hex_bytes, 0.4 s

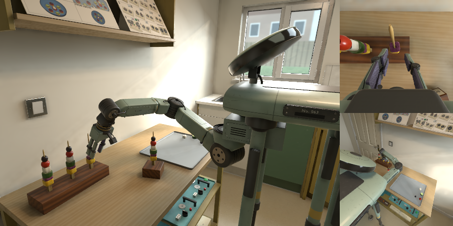R -340 427 863, -39 89 24, 52 0 86, 41. Base. Camera 574, 0 27 96, 100 -1 0

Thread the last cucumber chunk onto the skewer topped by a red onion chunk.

7AFBC87727967E58F098A800800800
